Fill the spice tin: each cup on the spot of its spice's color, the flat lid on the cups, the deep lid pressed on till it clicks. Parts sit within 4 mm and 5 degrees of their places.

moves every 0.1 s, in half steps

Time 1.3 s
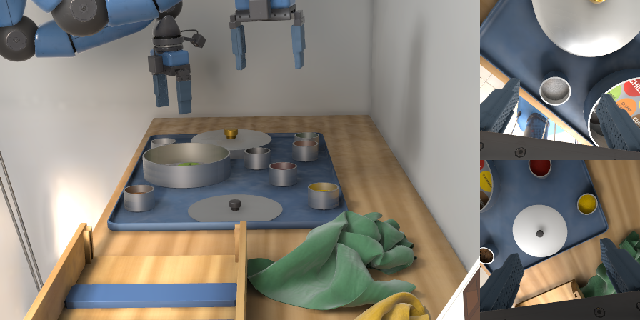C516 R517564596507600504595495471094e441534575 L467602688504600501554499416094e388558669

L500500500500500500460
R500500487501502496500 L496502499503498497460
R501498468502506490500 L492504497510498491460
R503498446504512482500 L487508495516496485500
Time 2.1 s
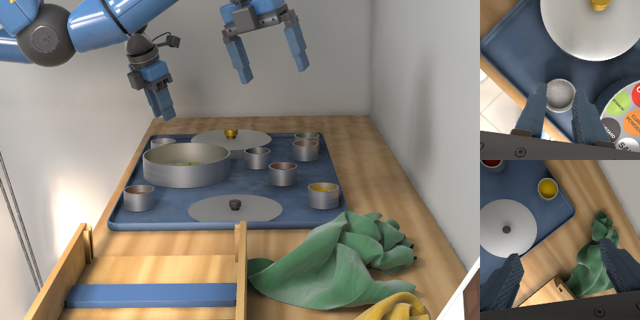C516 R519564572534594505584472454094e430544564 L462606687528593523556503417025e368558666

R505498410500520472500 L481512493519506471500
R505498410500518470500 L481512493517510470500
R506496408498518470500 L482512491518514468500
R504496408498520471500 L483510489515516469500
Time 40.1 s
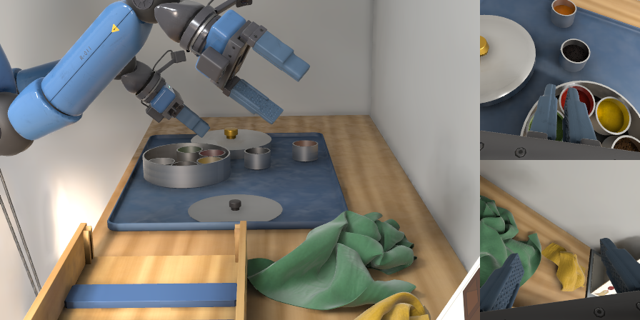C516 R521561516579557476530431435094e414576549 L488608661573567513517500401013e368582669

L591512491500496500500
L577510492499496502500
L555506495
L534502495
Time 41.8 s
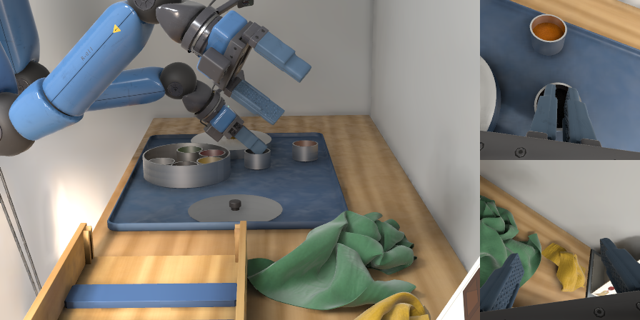C516 R521561516579557476530431435094e415576549 L516619661572568514520500402013e394582665

hold
hold
hold
hold
hold
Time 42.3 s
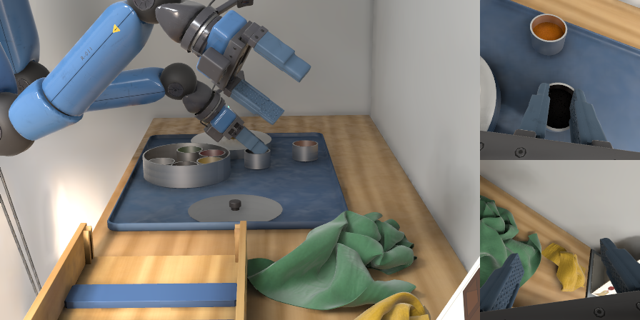C516 R521561516579557476530431435094e414576549 L515619661572568514520500402028e394582665

hold
L500482500
L500460500
L496440499
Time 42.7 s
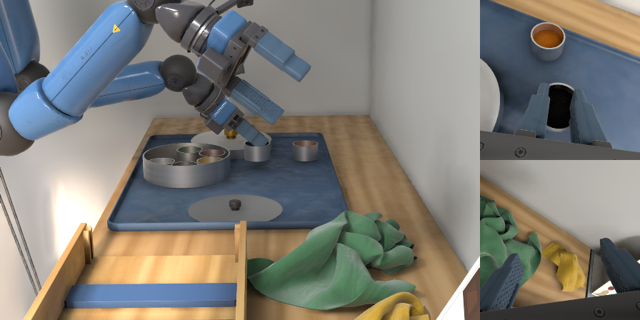C516 R521561516579557476530431435094e415576549 L515613661572568514520500402028e394582665

L490430498
L472440496
L449460494
L424482491
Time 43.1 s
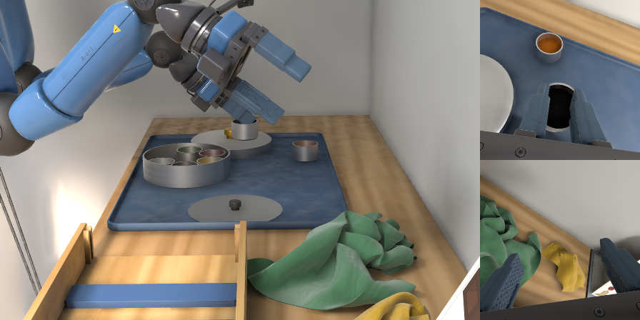C516 R522561516579557476530431435094e415576549 L507602660572568514520500402028e390582665

L408496490
L403502490501498498500
L402502490
L402502488
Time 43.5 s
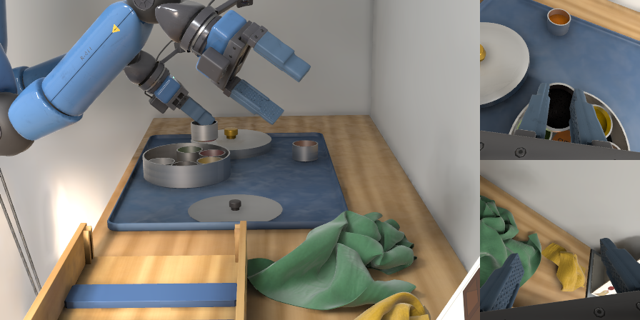C516 R521561516579557476530431435094e415576549 L485602658573567515521500402028e370582669

L408504490
L420510492
L436514494
L457514495
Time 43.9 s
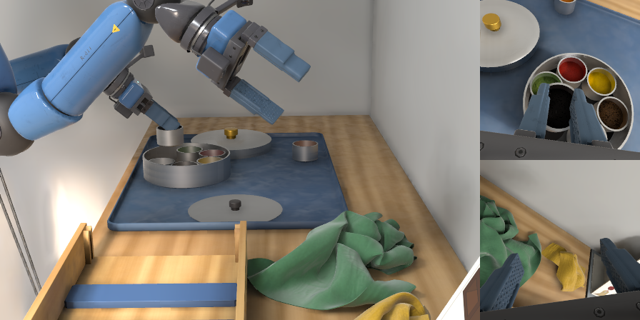C516 R521561516579557476530431435094e415576549 L469605656573567515521500402028e354579677

L474512495
L488506498
hold
hold
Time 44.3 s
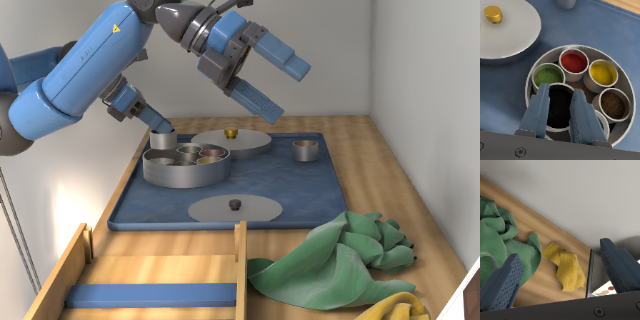C516 R521561516579557476530431435094e415576549 L467606656573567515521500402028e352578680

L500502500
L500504500
L500506500
L500508500
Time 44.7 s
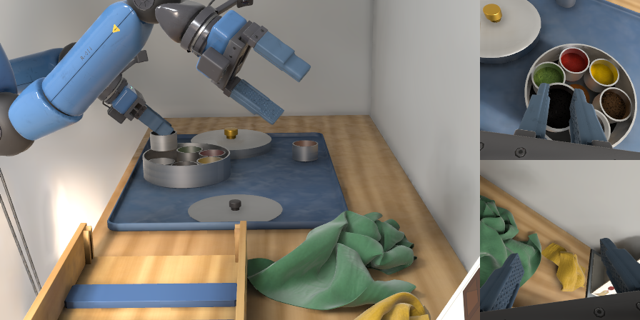C516 R521561516579557476530431435094e415576549 L467607655573567515521500402028e352578679

L500510500
L500510500
L500508500
L500508500
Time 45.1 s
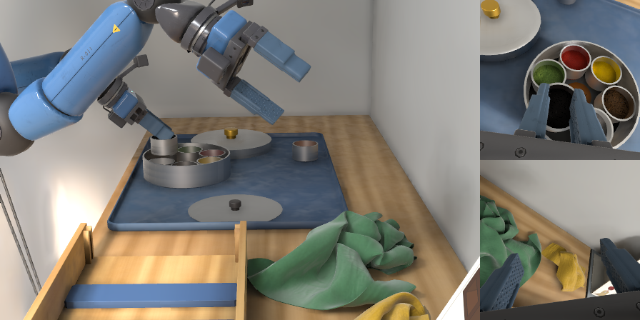C516 R521561516579557476530431435094e415576549 L467609655573567515521500402028e352578680

L500508500
L500508500
L500508500
hold
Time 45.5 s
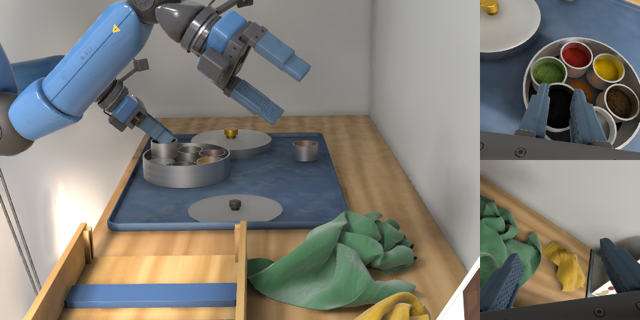C516 R521561516579557476530431435094e415576549 L467611655573567515521500402028e351577680

hold
hold
L497510501
L496520501
L496524501
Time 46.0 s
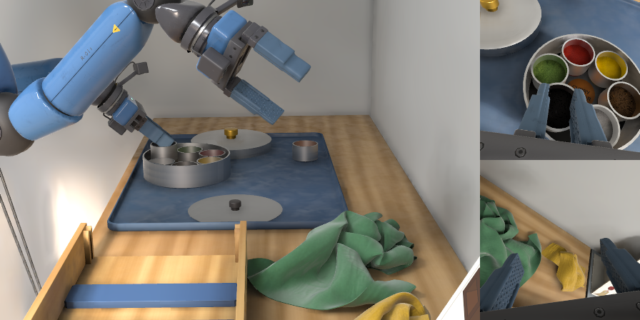C516 R521561516579557476530431435094e415576549 L466613656573567515521500402028e351577680

L498524499
L500520500
L500514500500500500490
L499508502500500500490
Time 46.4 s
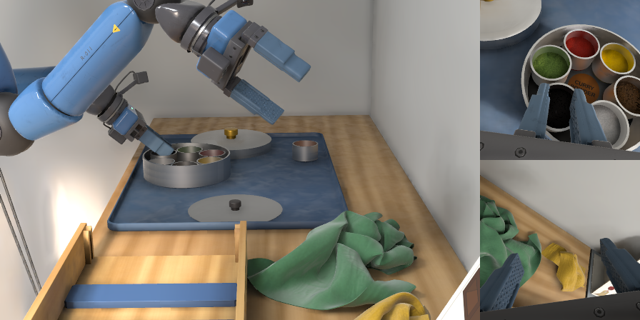C516 R521561516579557476530431435094e415576549 L466618656573567515521500402028e351577680

L498504499500500500490
hold
L499502502500500500490
L502502501500500500496
